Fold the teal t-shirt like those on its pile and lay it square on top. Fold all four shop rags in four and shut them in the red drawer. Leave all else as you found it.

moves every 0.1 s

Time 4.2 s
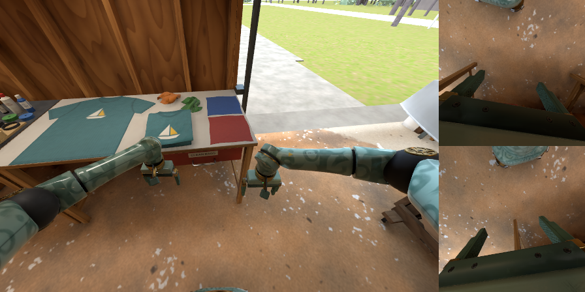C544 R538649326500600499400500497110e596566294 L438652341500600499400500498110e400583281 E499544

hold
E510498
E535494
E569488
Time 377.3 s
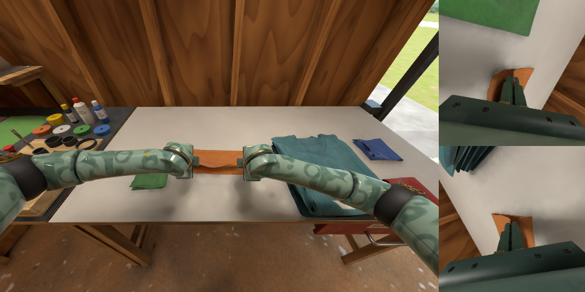C543 R525620346500578563500563422003e592581285 L469620350500578563500437578002e403564291 E500543

hold
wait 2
R501500498501500500500 L500501499501500500500
R501502496502500500500 L499502498
R501504494 L499503498501500500500
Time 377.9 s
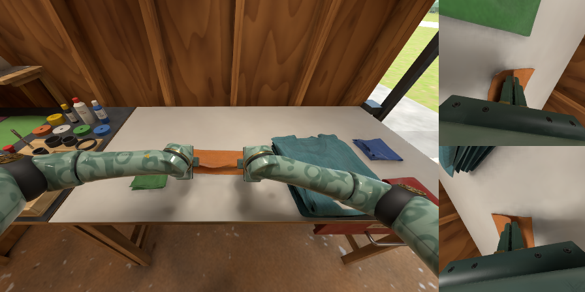C543 R525621346500577564501564423003e592581285 L469621350500577563500437577002e403565291 E500543

R501503495501500500500 L499503498501500500500
R501502497
L500500499501500500500
hold
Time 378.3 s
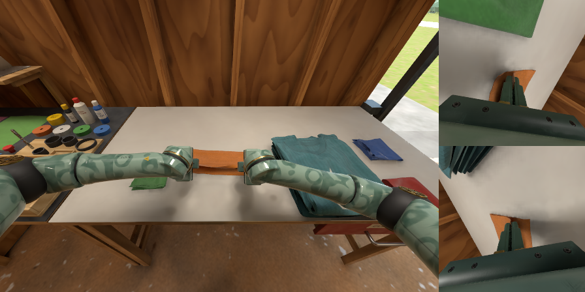C543 R525622344499577564501564423003e593582284 L469622349500577564500436577002e403566290 E500543

hold
R500498497498500500511 L500498497497500500512
R500496494495500500525 L500497495494500500525
R500495493493500500500 L500496494493500500500
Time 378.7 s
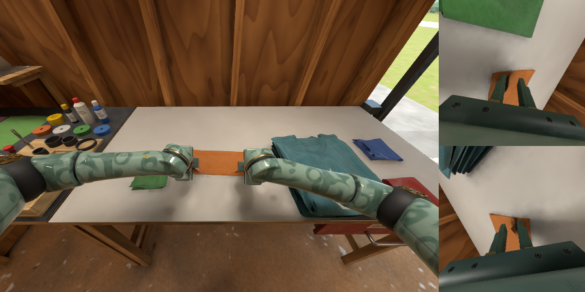C543 R525621344499578563501563422022e593582284 L469621349500578562500438578025e403565291 E500543

R500496493492500500500 L500497493493500500500
R500497491492500500500 L500497490492500500500e500490503
R500498488492500500500 L500497485492500500500
R500498487492500500500 L500498483492500500500
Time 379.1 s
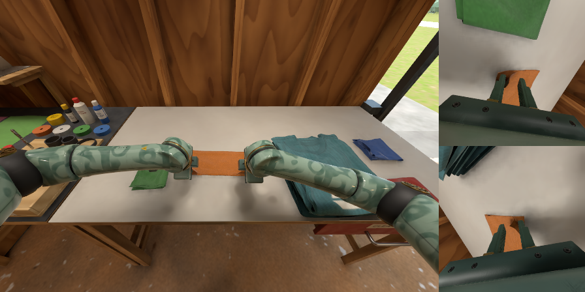C543 R525620340499585552501552415028e593580286 L469620344500585552500448585027e402561292 E500543

R500498487492500500500 L500498483492500500500
R500499486492500500500 L499499483492500500500
R500497487492500499504 L499498484492500501504
R501489491491500499500 L497492491491503502500
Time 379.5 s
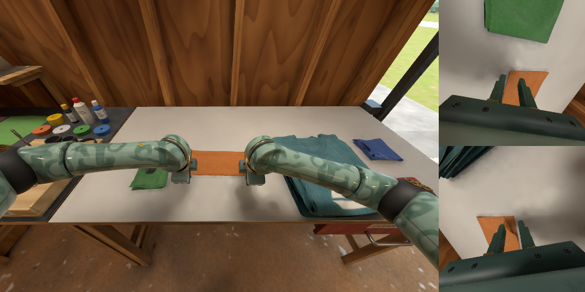C543 R525620335500590543501543410028e593578287 L469620338500590543500457590027e402559292 E500543

R503481495490499500504 L495486497489506502508
R504477497490498500500 L493483501488507502500
R504477498490498499504 L493483501489508503503
R504476498491499499500 L493482501489508503500
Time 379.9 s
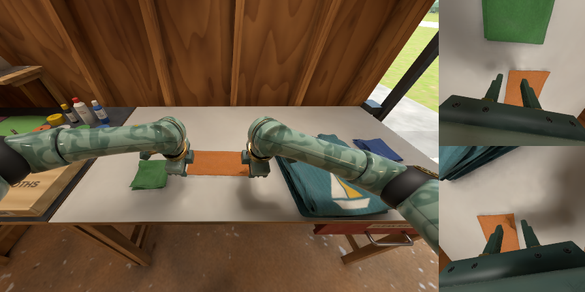C543 R527612333500595531503531405038e593570290 L467614337500596529508471595038e401553293 E500543

R505477497491499500500 L494483501489508503500
R513479494493499500500 L497487503492512502500
R522483492496500500500 L499492505496516502500
R527484491498501500500 L500494506498518502500
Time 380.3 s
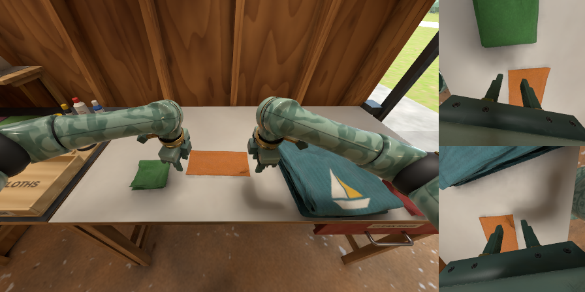C543 R532603331500598520504520402038e597562291 L465608338501599516527485595038e402550293 E500543

R527484490498501500504 L501494507498519502503
R527484490 L501495507498519502500
R527485491498500500500 L500495507498518502500
R527485490498500500500 L499494507498518502500
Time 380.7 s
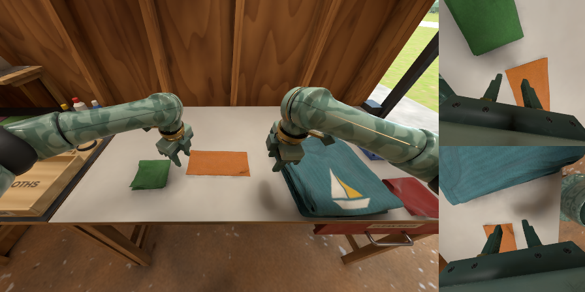C543 R543596327500598518503518402042e606557286 L465606341502599512552489585041e404550295 E500543

R527484490498501500500 L500494507498519501500
R526484490498501500500 L500494507498519501500
R526485491498501499503 L500495507498518502503
R527485491498500499500 L500494507498518502500
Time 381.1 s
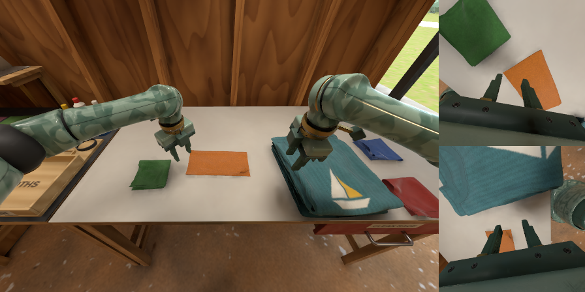C543 R554590323500599515502515401045e615552279 L465604344503600508573493568043e407551296 E500543

R527485490497500500500 L500494507498519502500
R527484490 L500494507499519502500
R527484490498501500503 L500494507498518502500
R527484490498501500500 L500494507498518502500
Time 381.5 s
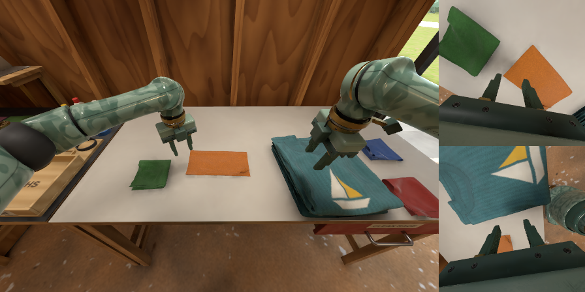C543 R565583319500599512502512401048e622548271 L465601348502600504589496546044e411550297 E500543

R526485490498501500500 L499494507498518502503
R526484490498501500500 L500494507498519501500
R525485491498500499500 L499495506498517501500
R516490494 L500497504499511501500
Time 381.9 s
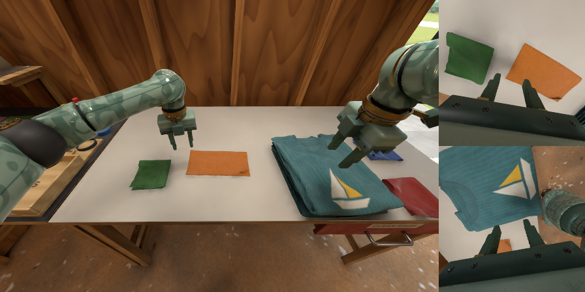C543 R576577315500600510501510400048e627544264 L465599351501600500598499521047e415550299 E500543

R506497498499500500500
hold
hold
R485505508500497499496 L501504500500501499500
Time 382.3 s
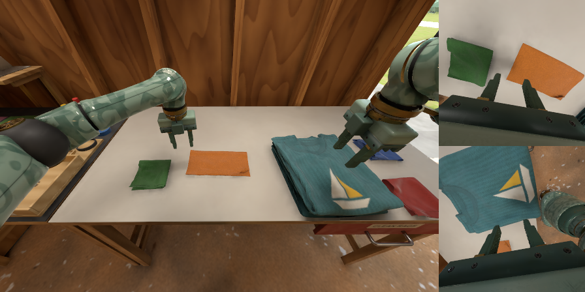C543 R578576315500600509501509400048e628543263 L465599351500600500598500518047e416550299 E500543

R470510517501494499492 L502508501500502498500
R462513522501492499500 L503512503500503498500
R463513522500492499495e474513533 L503512503501503498500
R464513520500492500500 L504511501501503498500
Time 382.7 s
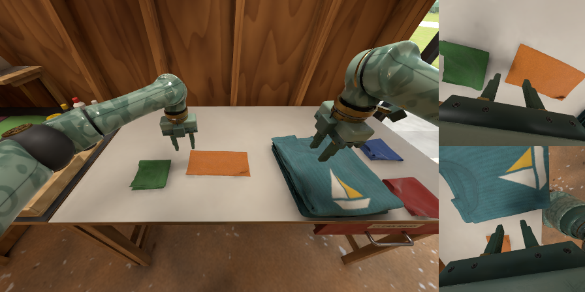C543 R565581323500600509511509401035e619547275 L466603352503600500599497514047e416553299 E500543

R463513521501492500496 L503511501501503497500
R462512521501492499500 L503511502500504497500
R463513521501492499495 L503511502500504497500
R464513521501492500500 L504511502501503498500
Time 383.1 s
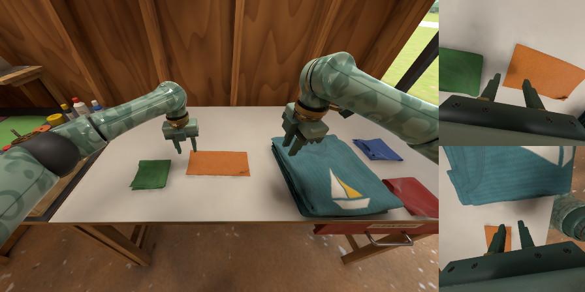C543 R550587332501600509522509403026e606551287 L468608353507600500599493509047e417557298 E500543

R464513521501492500496 L504511502501503498500
R463512521502492499500 L503511502500503498500
R464514521502492499494e463516516 L503511502500503497500
R469523519501492500500e466523511 L502510500
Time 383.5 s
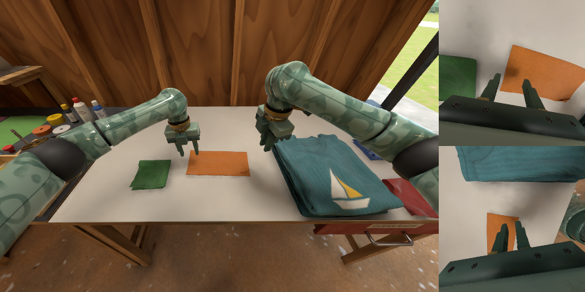C543 R535592341501599510533509406016e591556295 L469613354510600500599490504047e418561298 E500543

R475532516500493500494e471528505 L501509500
R479537514501494500500 L501509500
R480538514501494500497 L500510499
R480539514501494499500 L500509499
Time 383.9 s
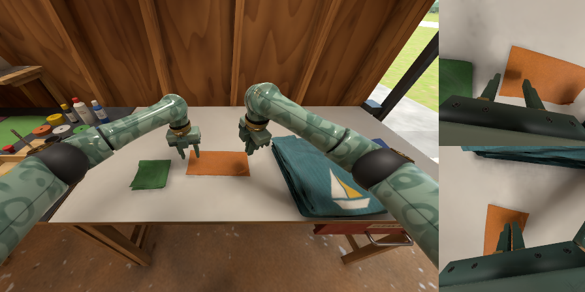C543 R526605347500600510541509409005e579567297 L469617354510599500599490504047e419563297 E500543

R480536513501494499500 L500509499
R487527508501496500500 L500509500
R496518503 L500509499
R501513500 L501509499
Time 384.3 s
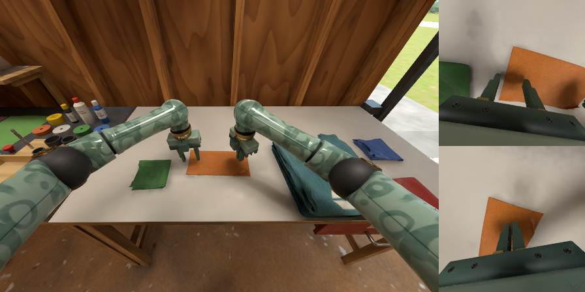C543 R519618351500599510547509412005e571573296 L469621354511599500599489504047e419566297 E500543

R502512498 L500509499
R501512499 L499509500
R501511499 L500508500500500500495
R501507497 L501507500
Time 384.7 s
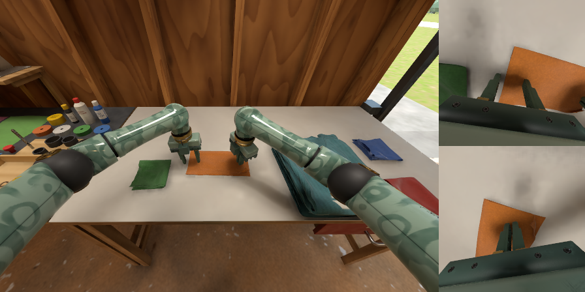C543 R520624351500599511547509412005e571576295 L469624355510600500599490504044e420567297 E500543

R502503495 L503507500500500499496
R504501495 L504507499
R504501494 L506506499500500498495
R504500494 L507506499
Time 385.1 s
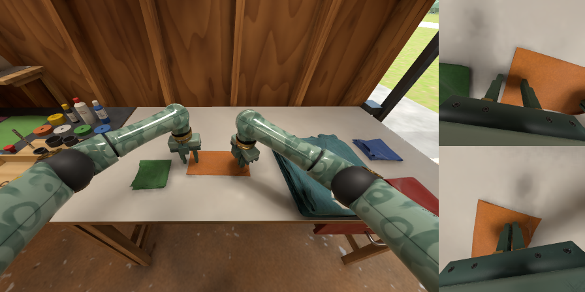C543 R521624349500599511547509412005e574577294 L469624355508600500600492504038e421567297 E500543

R503500494 L509506500500500497494
R503500494
R504501495 L509506500500501497494
R504501495 L510505500
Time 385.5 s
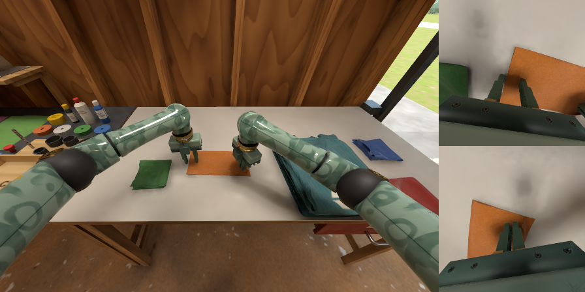C543 R522624346500599511547510412005e577578293 L469624355508600500600492504032e421567298 E500543

R504501495 L510505500501500497493
R504500495 L509505500501500497500
R504500494 L508505499500501497493
R504501494 L509505499
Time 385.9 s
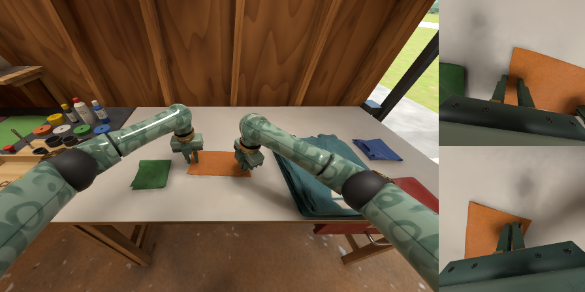C543 R524624343500599511547510412005e580578292 L471624354508600500600492504023e422567298 E500543

R504501494 L508504500500500497495
R503501494
R504501494 L507504500500500498493
R504501494
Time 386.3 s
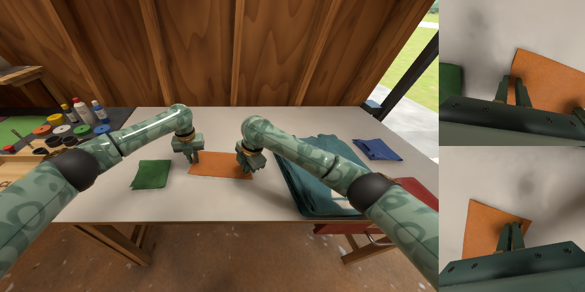C543 R525625341500599511547510412005e582579291 L472624354509600500599491504015e423567298 E500543

R503501494 L505504500501500499493
R502501495 L505504500
R502501496 L503504499500500499494
R502501497 L503504499499500499494
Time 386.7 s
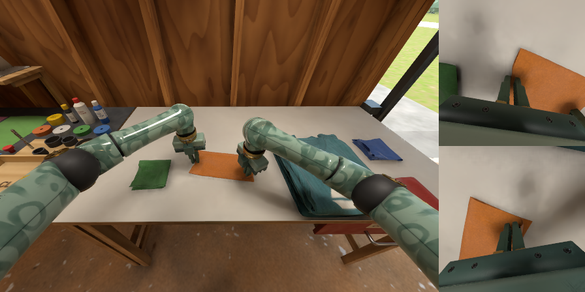C543 R526625338500599511547510412005e584579290 L473624355510599501599490504008e423567298 E500543

R502501497
hold
hold
hold
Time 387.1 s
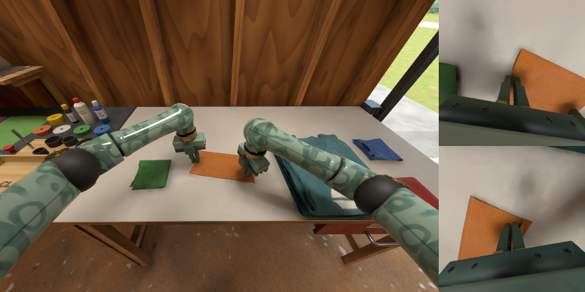C543 R526625337500599511547509412005e585579290 L474624355511599501599489504008e423567298 E500543

R500501500495500499500
R500502499491500498504
R500502499489500498500
R500502499489500498505
